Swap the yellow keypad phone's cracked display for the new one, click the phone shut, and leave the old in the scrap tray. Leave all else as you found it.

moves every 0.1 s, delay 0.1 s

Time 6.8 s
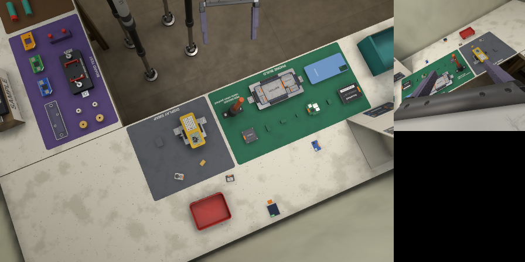C582 R522654330509559419400505493110e555660449

hold
R500498500
R500493500e500493500
R500486500e500485500
R500479500e500478500
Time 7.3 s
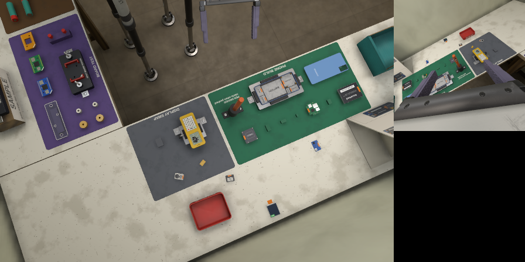C582 R522652330509559419400505493110e555659449

R500474500e500475499
R500471500e500473499
R500472500e500474499
R500475500e500475500
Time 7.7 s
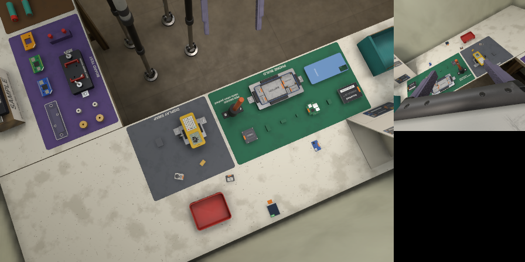C582 R522641330509559419400505493110e555649449

R500477500e500477500
R500478500e500477500
R500477500e500477500
R500478500e500477500
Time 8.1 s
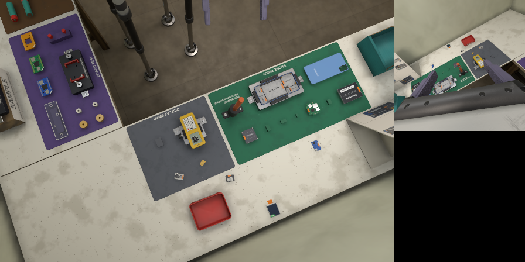C582 R522631330509559419400505493110e555639449

R500477500e500477500
R500478500e500478500
R500482500e500480501
R499489500e500486502
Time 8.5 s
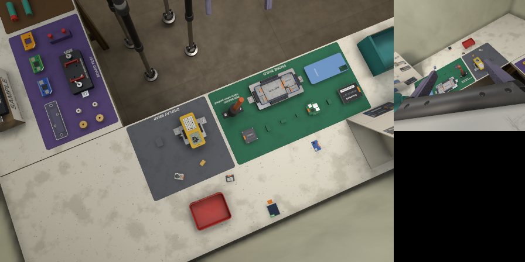C582 R522621330509559419400505493110e555630449

R500496500
hold
hold
hold
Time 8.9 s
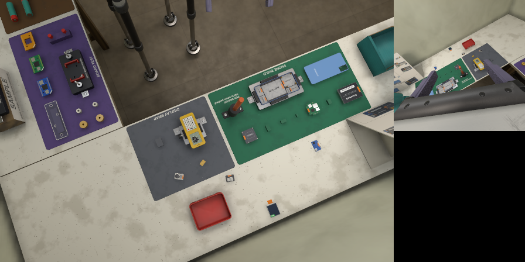C582 R522620330509559419400505493110e555626449

hold
B501501499
B505506496
B512514491
B520522486
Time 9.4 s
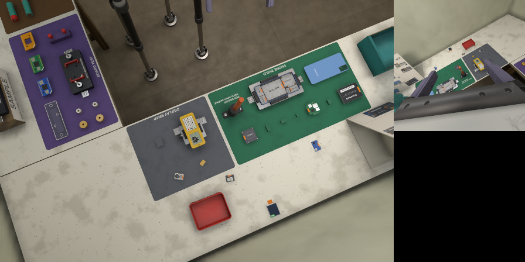C582 R522620330508559419400505493110e556626449

B526529482
B531535478
R500500500 B534538476
B535539475
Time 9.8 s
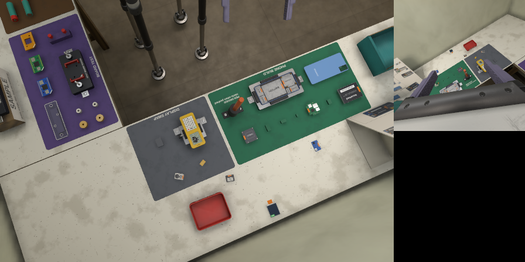C582 R532620323504559419400505499110e570626441

B534539475
B532537476
B529532479
B524526483
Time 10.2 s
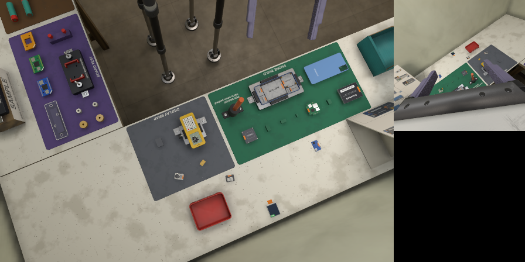C582 R543620314498559419400505506110e589626429

B517519488
B509511493
hold
hold
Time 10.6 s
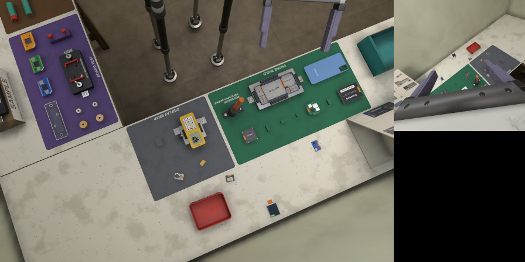C582 R548620309495559419401505509110e600626422

hold
hold
hold
hold
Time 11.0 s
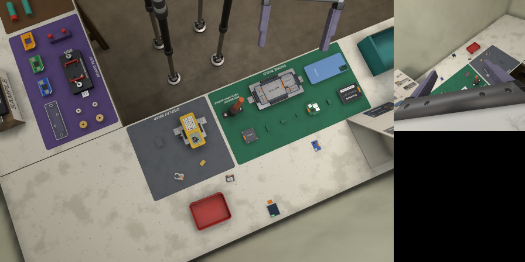C582 R548620310496559419401505509110e599626422

hold
R497504496500499500460
R494509490500498500460
R489517481500496500460
R484524473500495501500
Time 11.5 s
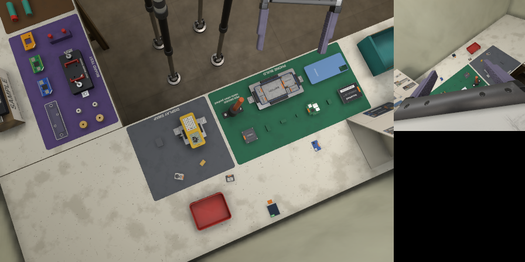C582 R546621308497559419400505508110e599625420

R480530467500494501500
R478534463500493501467e498471456
R476536463500492501500e502486438
R475537464500491501500e506505424
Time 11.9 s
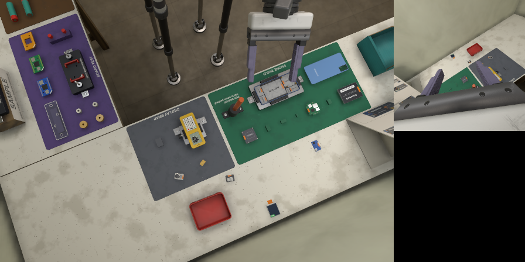C582 R539633295503559419400504499070e599614408

R474538466500491501500e500508422
R473540469500491501500e493512422
R471541474500490501500e486509426
R470544479500490501500e479507430
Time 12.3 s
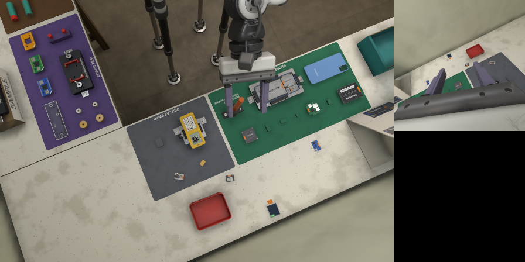C582 R527651280512559420401501485066e597617369

R469545486499491500500e475504437
R468545494499492500500e471507441
R467545503499493500500e469511445
R468544510500494500500e465515448
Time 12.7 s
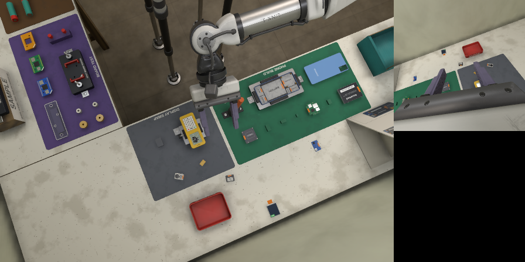C582 R515667275521558421403500474066e588619349

R470541517500494499500e463510453
R473537521500494499500e462508458
R477531520500495500500
R482524516500496500500e469509473
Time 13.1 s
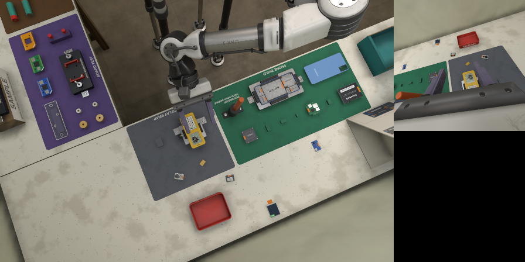C582 R502685282529557423406500465066e570625326

R487517511500497500500e475499482
R492510507e481493490
R496505504500499500500
R499502501
